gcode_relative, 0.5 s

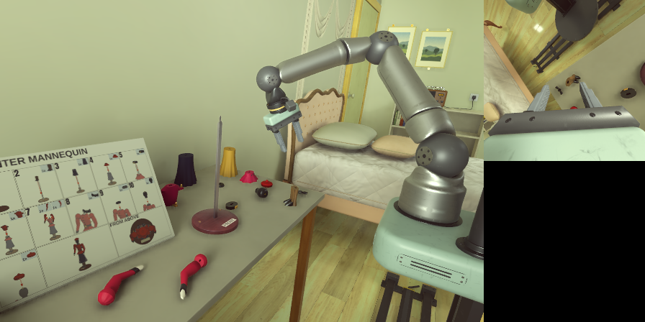R 456 -10 254, -30 -33 -89, 47 77 -44, 60. Base. Camera 76 945 487, 49 -82 -29, -85 -53 7

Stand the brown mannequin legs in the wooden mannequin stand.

G91 G1 X3.8 Y-19.6 Z-39.2 A4.0 B10.4 C17.5 S59.8
